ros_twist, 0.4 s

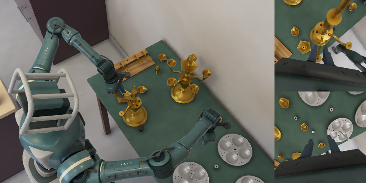R 598 -324 986, -1 -1 -100, -36 -93 1, 46. L 415 94 960, 22 -29 -93, -79 -62 1, 20. Base. Camera 20 -672 2403, 28 44 -86, 84 -54 0

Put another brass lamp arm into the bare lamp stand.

right_twist: {linear: {x: 0.000, y: 0.000, z: 0.000}, angular: {x: 0.00, y: 0.00, z: 0.00}}
right_gripper: {position: 0.046}
left_twist: {linear: {x: 0.012, y: 0.087, z: 0.080}, angular: {x: 0.28, y: 0.38, z: 1.26}}
left_gripper: {position: 0.020}
cmd_vel: {linear: {x: 0.000, y: 0.000}, angular: {z: 0.000}}
